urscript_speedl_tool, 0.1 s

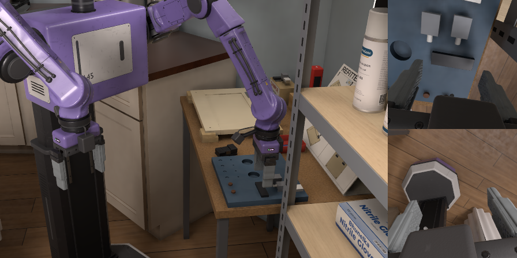R -258 568 915, 0 100 0, -67 0 -74, 94. L 203 695 1125, 0 100 1, 14 0 -99, 80. Base. Camera 1548, 0 44 90, 100 -1 0

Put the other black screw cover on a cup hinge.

speedl(in_tool([0.000, 0.000, 0.000, 0.00, 0.00, 0.00]), a=5) # right
rq_move(0) # right
speedl(in_tool([0.000, 0.000, 0.000, 0.00, 0.00, 0.00]), a=5) # left
rq_move(37) # left
set_base([0.000, 0.000, 0.00])
